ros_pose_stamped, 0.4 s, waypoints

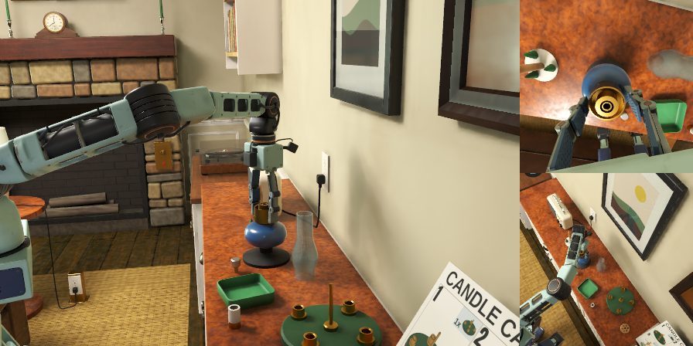R 665 47 135, -2 0 -100, 15 -99 0, 69. Camera 145 -1065 542, 40 88 -24, 91 -42 -3
pose: {position: {x: 0.6646, y: 0.0474, z: 0.1352}, orientation: {x: 0.997, y: 0.074, z: -0.008, w: 0.002}}
gripper: {position: 0.0690}

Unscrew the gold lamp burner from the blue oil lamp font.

pose: {position: {x: 0.6652, y: 0.0465, z: 0.1354}, orientation: {x: 0.930, y: -0.367, z: -0.005, w: 0.006}}
